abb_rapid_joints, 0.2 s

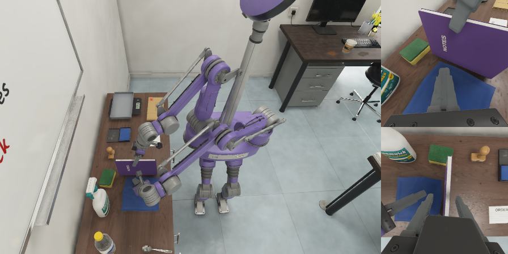R joints 62 -6 133 -5 70 35, 107 -519 172, -2 -34 -94, -100 8 0, 49. L joints -58 71 112 44 88 86, 179 -527 84, -66 -39 -64, -51 86 0, 0. Torso joints 304. Camera 788 -359 1224, -64 10 -76, 9 99 6
T_ROB_R: MoveAbsJ [61.6,-5.5,133.3,-5.3,70.0,34.9], vmax, fine, tool0;
T_ROB_R: g_MoveTo 49.0;
T_ROB_L: MoveAbsJ [-58.0,71.4,111.8,44.5,88.5,86.5], vmax, fine, tool0;
T_ROB_L: g_MoveTo 0.0;
Set_torso [303.5];

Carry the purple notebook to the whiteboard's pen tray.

T_ROB_R: MoveAbsJ [60.7,-4.7,138.4,-5.7,70.1,35.8], vmax, fine, tool0;
T_ROB_R: g_MoveTo 45.0;
